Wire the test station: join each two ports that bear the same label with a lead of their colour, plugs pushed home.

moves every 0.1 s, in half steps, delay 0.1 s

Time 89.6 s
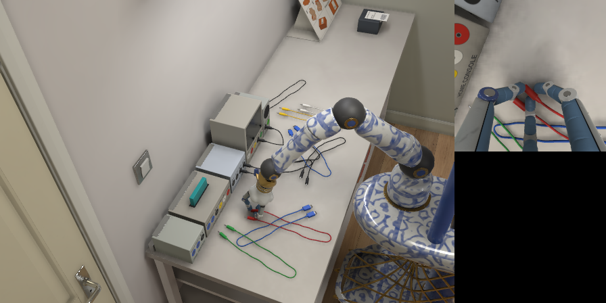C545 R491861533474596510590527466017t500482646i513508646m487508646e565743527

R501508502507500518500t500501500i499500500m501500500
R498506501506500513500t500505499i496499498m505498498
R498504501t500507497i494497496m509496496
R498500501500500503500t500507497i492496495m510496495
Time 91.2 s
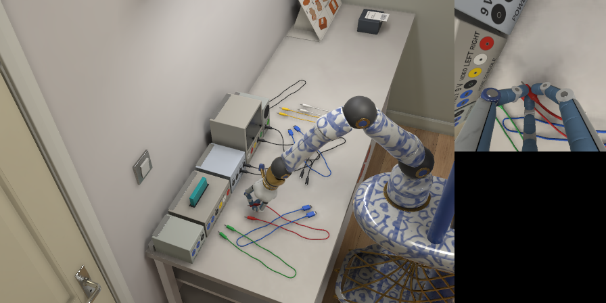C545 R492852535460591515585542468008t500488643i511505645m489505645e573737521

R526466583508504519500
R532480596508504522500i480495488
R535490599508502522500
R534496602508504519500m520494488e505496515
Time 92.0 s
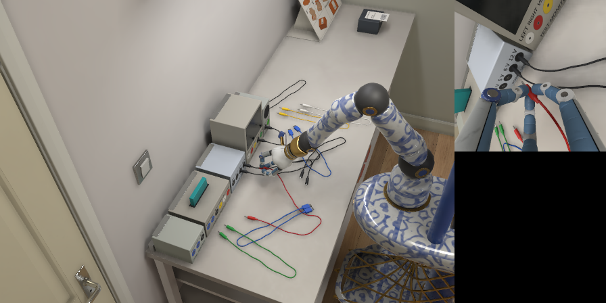C545 R504843573437573526567568471008t500489644i510505645m489505645e580731527

R519514599508504519500
R502526580509504516500t500504498m521495488
R486536557507502515500
R476534534506502510500
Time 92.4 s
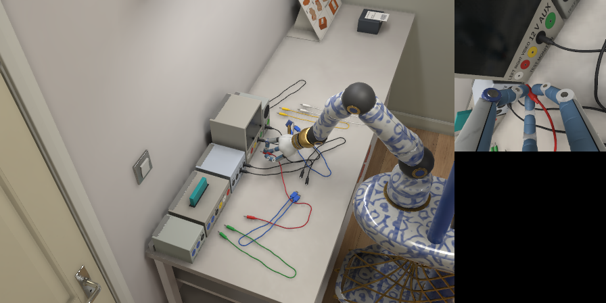C545 R508846594429562533556579474008t500489644i510506645m489506646e572738536

R476528518t500503499
R487514506
Ri479495488
R500500500
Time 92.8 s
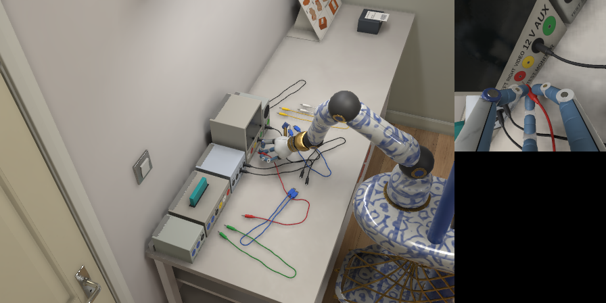C545 R503852599426558535553582476008t500489644i510506645m489506646e564746538

hold
R498500501t500503499m522496488
R495498504495498494500
R492498506492496488500t500502499
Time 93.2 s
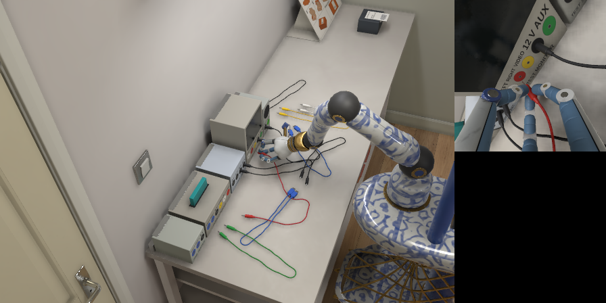C545 R503852599426558535552582476008t500489644i510506645m489506646e564746538

R491496508492496488500i479496488
R491498505495496491500
R491498505m522496487
R491498505
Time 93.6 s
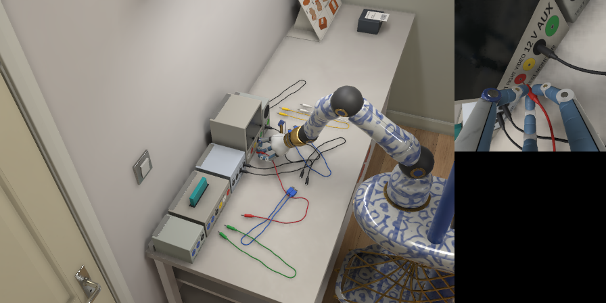C545 R501852600430565530559576474008t500489644i510506645m489506646e567743542

R490498503
R493500504t500501500
R495500504
hold
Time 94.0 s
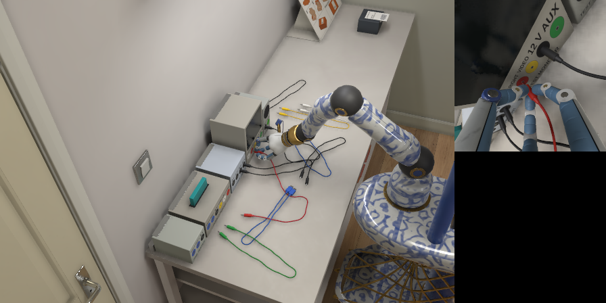C545 R499852601430565530560576474008t500489644i510506645m489506646e567744543

hold
hold
R494500502t500504498i474493482m528492481
R490500503t500508496i469490477m532489475
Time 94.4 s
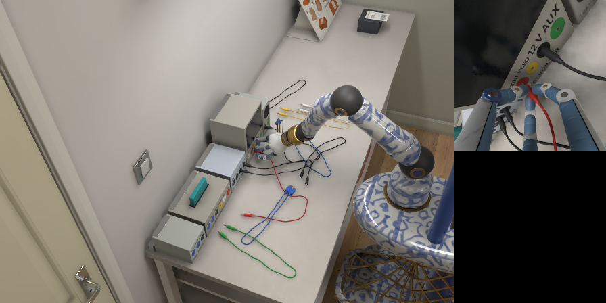C545 R499852601430565530560576474008t500489644i510506645m489506646e567744543

R487500506t500508496i469489476m533488474
R485500507i470490478m531490478
R484502506i471491479
R484504506t500506497
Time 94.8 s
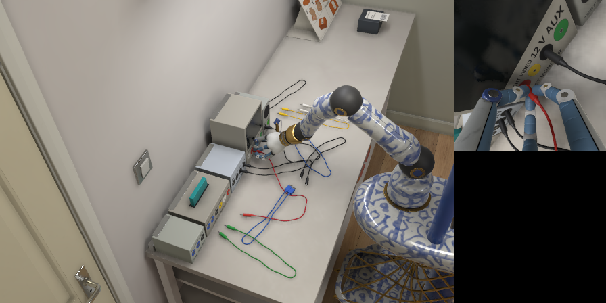C545 R498852602430565530560576474007t500490643i510506645m489506645e566744543

Rm531490478
Ri470489478
Rt500504498
Rm531489477
Rt500503499i477490485m525491484
R493502504t500501500i491497496m509497496
R497500503t500499500i500500501m500500501
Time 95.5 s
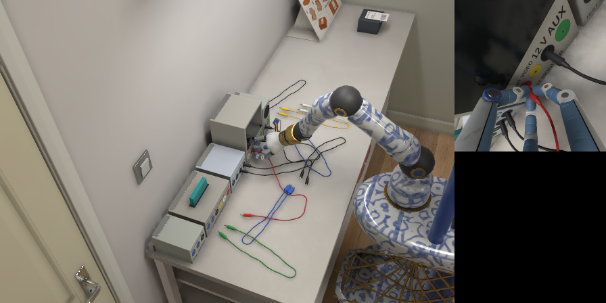C545 R497852602430565530560576474007t500491642i510508645m489508645e566745543

R498500501t500499500i501501500m499500500
R500502500501500502500t500498500i501501499m499500499
R505504496505500512500t500497500i501501499m499501499
R512506492508502522500t500497500i502501499
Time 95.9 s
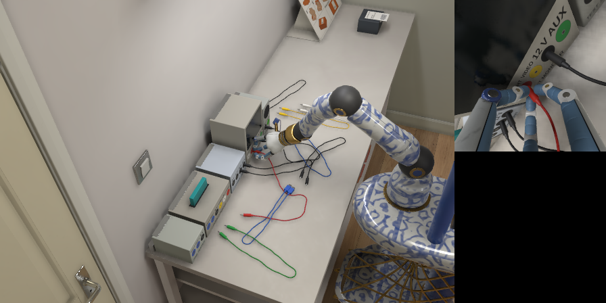C545 R497852602430565530559576474011t500490643i512509646m487509646e566745543

R516506491512502529500t500497500i501501500
R515504493516502534500t500499500i501501500m499501500e464542494
R515506493517504535500t500497502i503501501m498500500
R516508494517504535500t500495503i504500501m497500501
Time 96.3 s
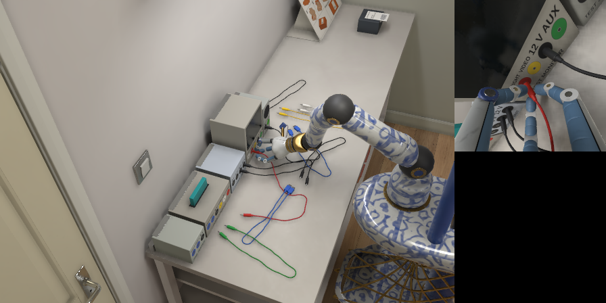C545 R499852601419547535543588481015t500486643i513510645m486510646e560751540

R515508493516502537500t500495503e453578491
R515506493514502532500t500496502e457580487
R510504494510502521500m499500500
Ri501501501
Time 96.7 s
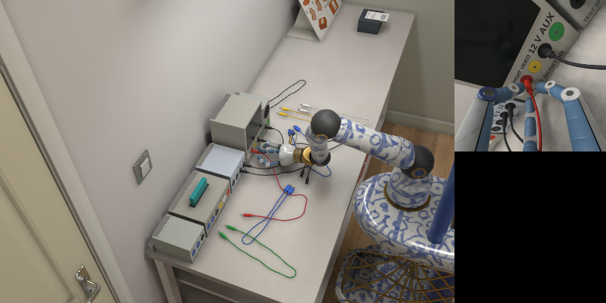C545 R502853599411521541519598491022t500481646i516510646m484510647e551766539

hold
hold
R499502498t500502500i498498500m502499500
R499502496t500504500i496497500m504498500
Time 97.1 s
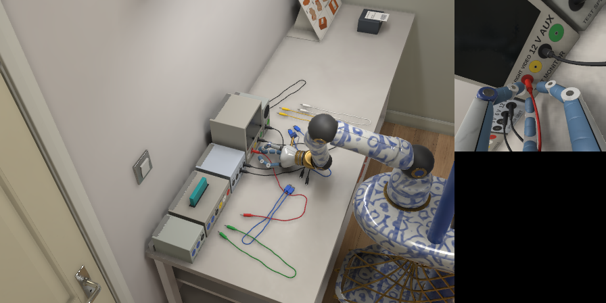C545 R503853599411517542516598492023t500481646i517510647m483510646e550768539

R500502497t500504500i495497500
Rt500504500i495497500m504498500
Rt500504500i495497500m504498500
Rt500504500i495497499m504498500
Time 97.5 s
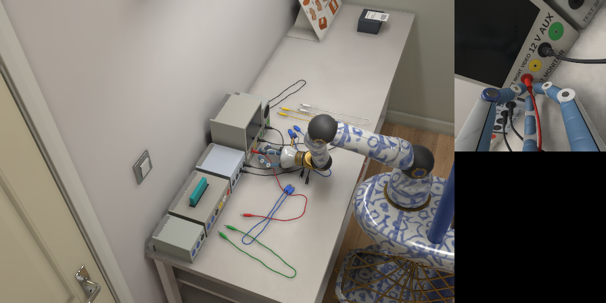C545 R503853599411517542516598492013t500485646i512507647m487507647e549769539

R498496501t500504500m504498500
R498492504t500503498i495497497m505497497
R495492504t500508496i488493493m511493493
R491496505501500502500t500513493i482489488m518490488
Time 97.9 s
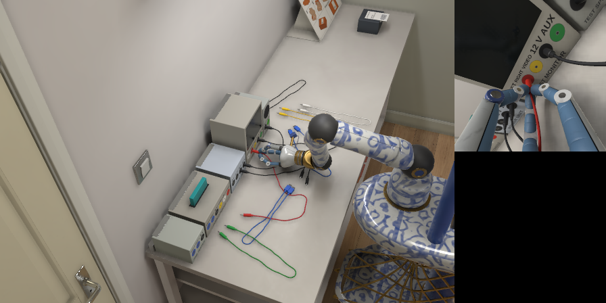C545 R502852599411518542516598492004t500490645i508504646m491505646e550768539

R487498506t500514493i481489488m519490488
R485500507
R481500508
R478500511
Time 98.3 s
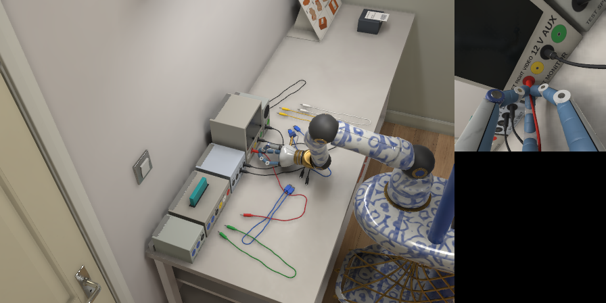C545 R502852599411517542515599493001t500492645i507504645m492505645e550768539

R475500511i482489488
R477498509
hold
R479498510
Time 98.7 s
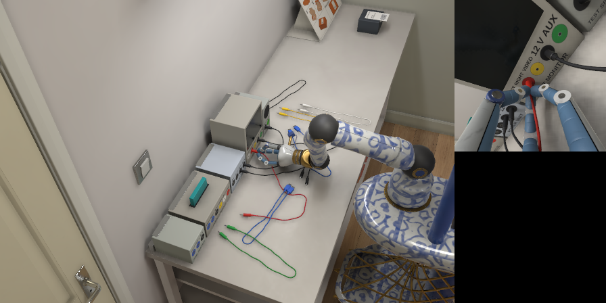C545 R501852600411517542516598493001t500493644i507505645m492506645e550768539

hold
hold
hold
R488498505t500509495i484490490m516490489
R497498503t500501498i495496496m506495495
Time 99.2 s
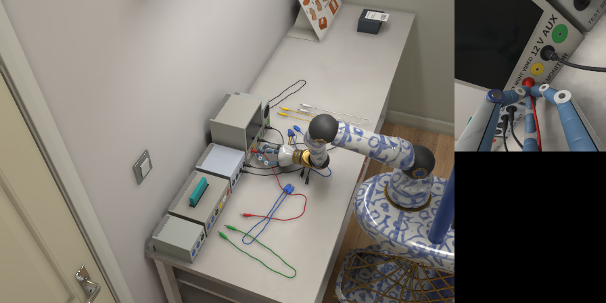C545 R501852600411517542516598493001t500493644i507505645m492506645e550768539

R497500503t500491502i507503501m495502500
R497498503499500498500t500488502i511505502m491504501
R500496500494500490500t500487503i512506503m490505502
R507496496489500478500t500494501i507504501
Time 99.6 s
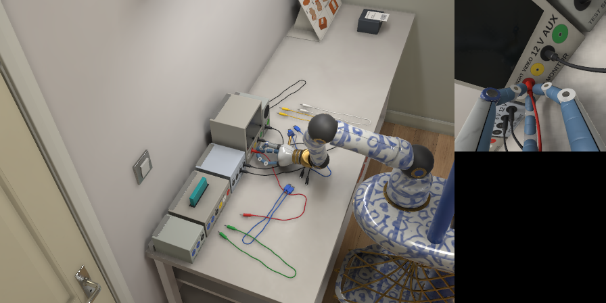C545 R501852600411519542517598492016t500483646i514508646m486508646e550768539

R510488494488500474500m498501500
R510478494488500471500
R510472494487500472500i499500500m501500500
R510472494487500472500
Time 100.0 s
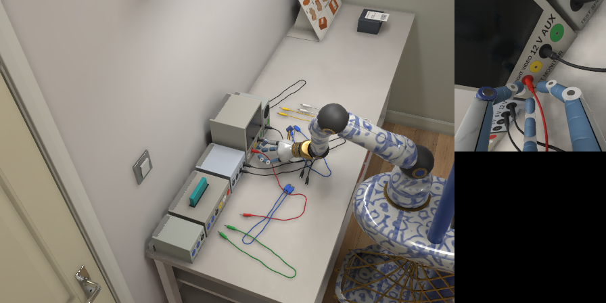C545 R503850599417539539536592483026t500479647i518511646m482510646e556756536

R510472497487500472500
R509472495487500472500
R509472495485498470500
R507472496488498474500
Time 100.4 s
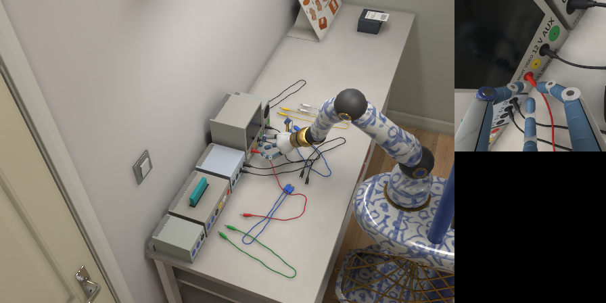C545 R505845597427559534553581474025t500479647i517510646m483510647e568741535

R506480500493500482500
hold
hold
hold
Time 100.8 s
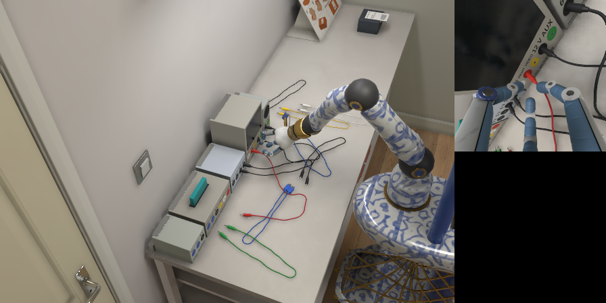C545 R506842597433568531561573471025t500479647i517510646m483510647e576734537

R513484484499498498500t500502500i499499500m501499500
R523470465496494498500t500505498i495496497m506496497
R512474440488486495500t500502500i499499500m501499500
R492488420481478490500t500505498i494497497m506496497
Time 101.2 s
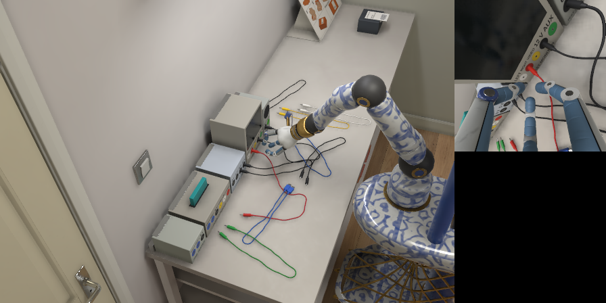C545 R509838592433569527563572471018t500482646i515508645m485508645e581731536

R479494408480476486500t500499501i502501502m498501502
R475496400480476483500m498501501
R475498400484480482500
R473500400489484481500
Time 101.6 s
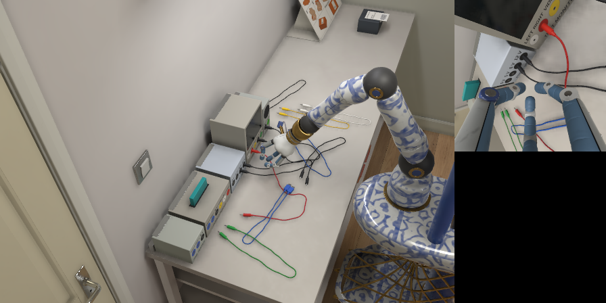C545 R505837571438579506575561473019t500482646i515509646m485509646e589727539

R473502397492486478500
R473506397495488475500
R474512399500492476500
R475520400506494476500
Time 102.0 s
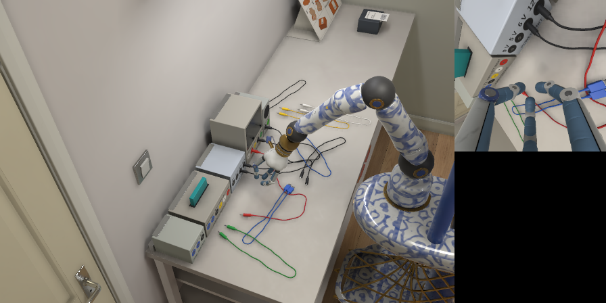C545 R499838549452588496586546478021t500482647i516509647m484509646e586728530

R475530406509496477500
R475538419513496478500
R479542447513498484500
R485540470508500491500
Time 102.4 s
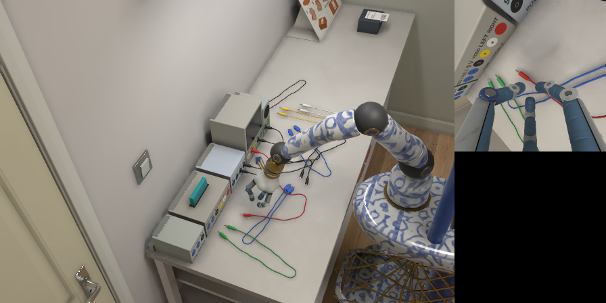C545 R494845530468595502593532485021t500482647i516509647m484509646e577735511

R492526488
hold
hold
hold
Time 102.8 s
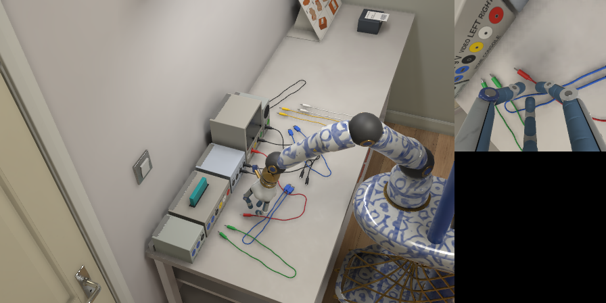C545 R492850528470595505594530485021t500482647i516509647m484509646e573740506

R480520504500500497500
R461538507500500494500
R463544506499500493500
R477538504
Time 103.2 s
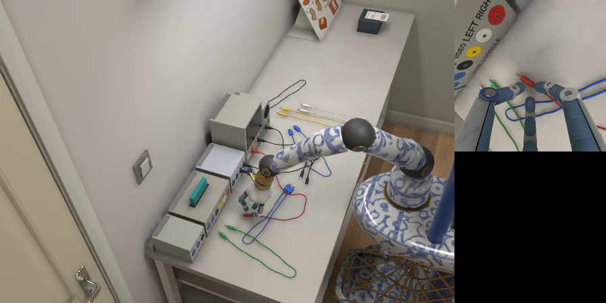C545 R487855529473596505595527485021t500482647i516509647m484509646e568745505

R488526502
R497516500
R500510500
R500508500
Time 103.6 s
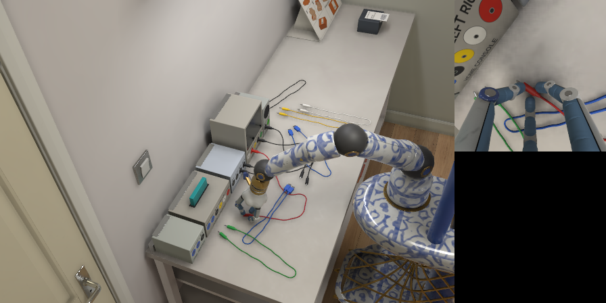C545 R485860529474596504595527485021t500482646i516509647m484509646e563750506

R497508500500500497500
R494506500499500496500t500498501
R493506501498500494500
R493506501
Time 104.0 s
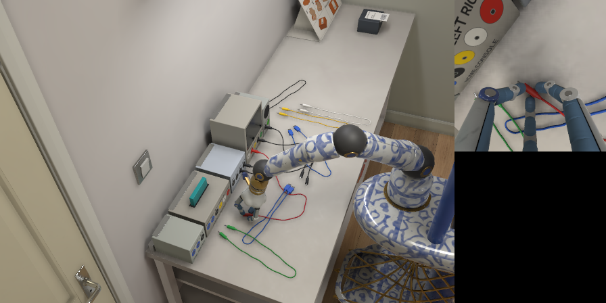C545 R484860529475597504595525485020t500483646i516509647m484509646e562751506

R494506500500498497500
Rt500497501
hold
Rt500498501
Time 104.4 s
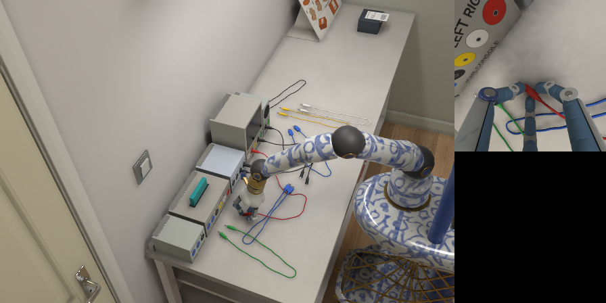C545 R483860530476597504596524485021t500482646i516509647m484509646e561752506

hold
R500504500i501501500
Rt500501500
Rm500501501
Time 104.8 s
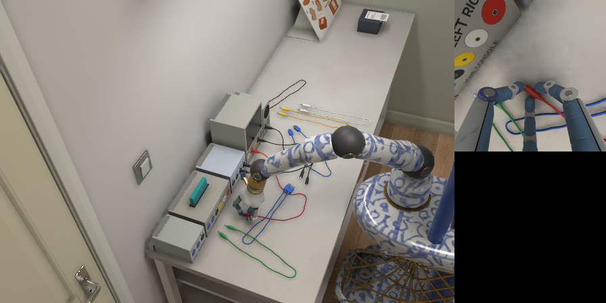C545 R484860530477597504596524485022t500480647i516509646m484509646e561752506

Rt500502500
Rt500502499
Ri501502501
Rm499501501
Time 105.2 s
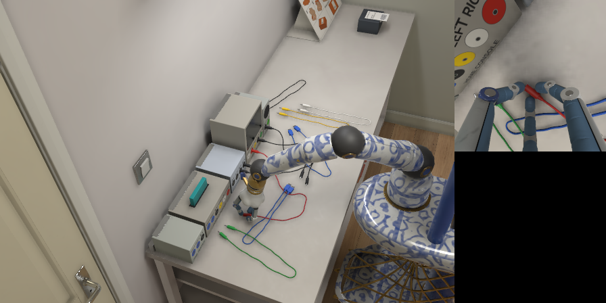C545 R483860529477597503596524485021t500481647i516509646m485509646e561752506

Rm499502501
Rt500498500i502503501m497503501
R504506499
R507508499i503503501m496503501
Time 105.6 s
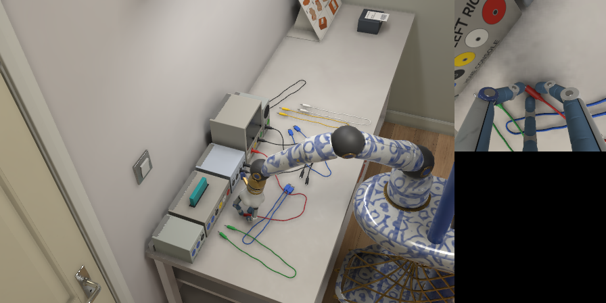C545 R483860530477597504596524485021t500481646i516509646m484509646e561752506

hold
R504504499i504505502m496505502
R503500497m496506502
R502496499
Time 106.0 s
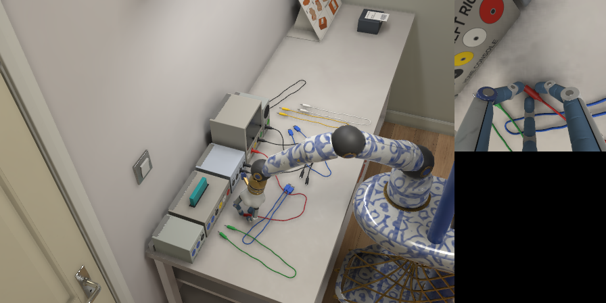C545 R484861530476597504596524485022t500480646i516509646m483508646e562752506

Ri504505502m496505502
Ri503503502
Rm498502501
hold
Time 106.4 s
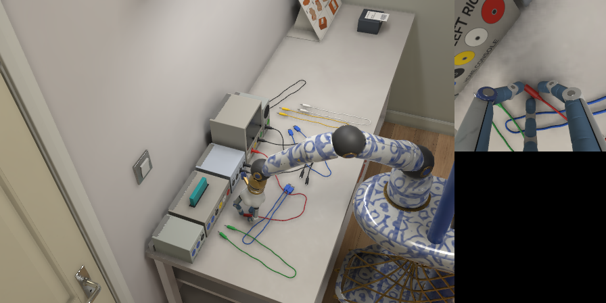C545 R484860529477597504596524485027t500480646i519512647m481512647e562752506

Ri501501501m499501501
R503498500t500502500i498499500m502498500
R504486499t500504499i494495497m506495497
R512472498500500503500t500511496i484490492m515490492
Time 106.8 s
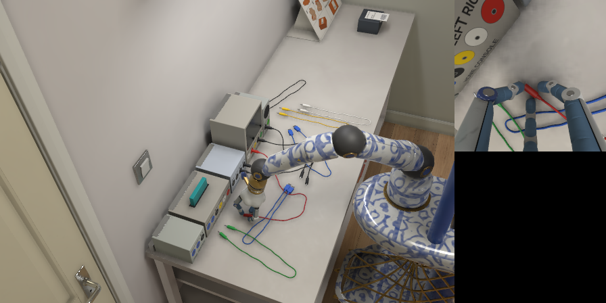C545 R484860529477597504596524485026t500481646i518511647m481512647e562752506

R521464497501500507500t500499501i500499500m501499500
R529462497502500509500i504502502
R530466495501500507500t500495502
R526474496
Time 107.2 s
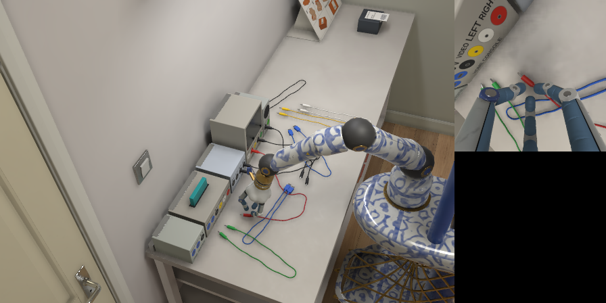C545 R489852529472596504595529486018t500482647i514508646m485509646e568745505

R514486498
hold
hold
hold
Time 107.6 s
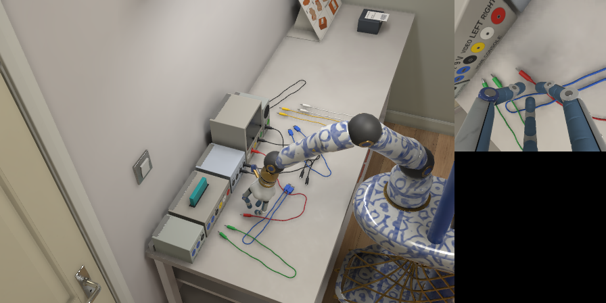C545 R492849528471596504595529486021t500482646i516509646m484509647e572741505

R483520501500508497500
R467540502500512494500
R467546502499512493500
R480538504499508496500
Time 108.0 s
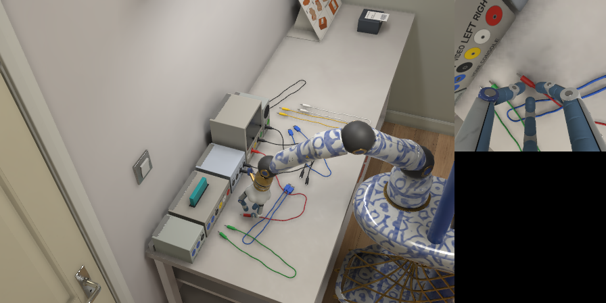C545 R487855528474596506594526480021t500482646i516509646m484509647e568746504

R491526502499504498500
R497518500
R500510500
R500510500t500499501
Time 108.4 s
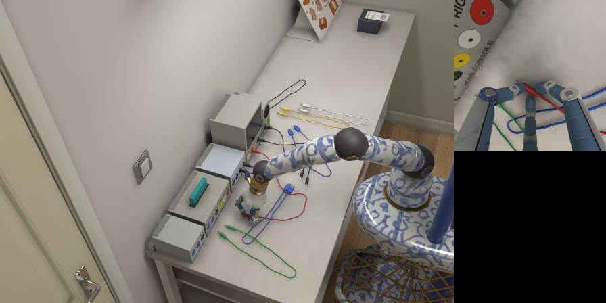C545 R485860529476597506594525477020t500483646i516509646m484509647e563752503

R496508501
R493508501499500496500t500498501
R493508501499500493500t500497502
R493508501t500495502
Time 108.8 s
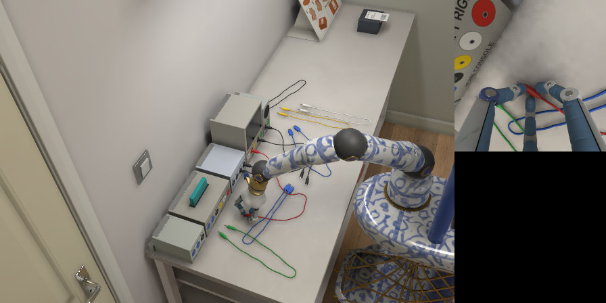C545 R484860529477597506594524477019t500485645i516509646m484509647e562752503

Rt500494503
hold
Rt500496502
R500504500499500498500t500500501
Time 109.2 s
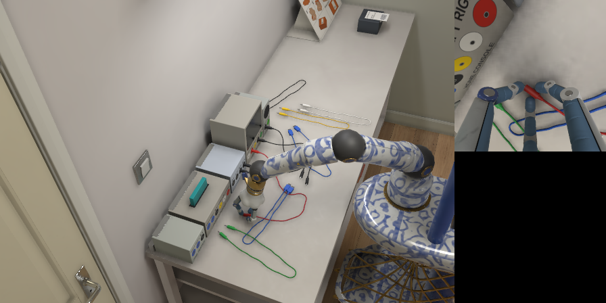C545 R484860529478597506595523477022t500479647i516509646m484509646e561754503

Rt500501500
hold
Rt500502499i500501501
hold
